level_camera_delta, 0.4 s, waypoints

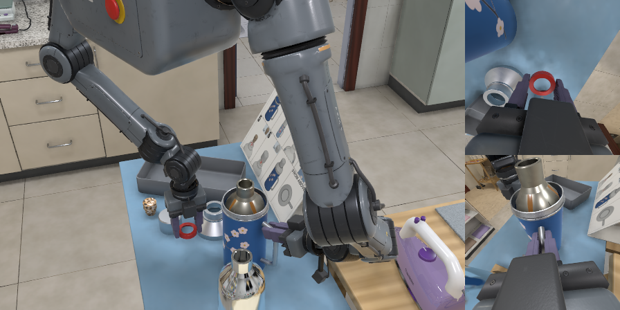R 86 862 884, -66 42 63, 69 0 72, 13. L -122 947 979, -1 100 0, -94 -1 -34, 49. Base. Camera 1030, 0 59 81, 100 1 0

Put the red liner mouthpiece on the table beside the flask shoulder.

R500500500500500500487 L499550500500507499485 B500500500
